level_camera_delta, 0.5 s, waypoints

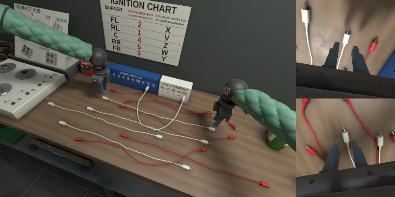R 382 588 477, 0 100 0, -31 0 -95, 28. L -217 589 671, 0 100 0, 31 0 95, 28. Base. Camera 663, 5 69 72, 100 -7 0

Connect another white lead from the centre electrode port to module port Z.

R499562499 L500561501500500500500 B500500500
